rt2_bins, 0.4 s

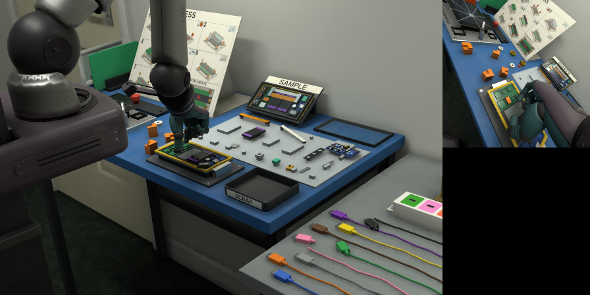R 380 109 39, -5 4 -100, 80 60 -2, 18, tips 17 24 106, 17 70 108, 6 44 74, -10 40 66, -22 39 60. Base. Camera -308 -952 617, 54 73 -42, 78 -63 -8

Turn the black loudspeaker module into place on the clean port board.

0 127 117 130 130 129 185 207 128 128 128 128 128 128 128 128 128 128 128 128 128 128 128 128 128 128
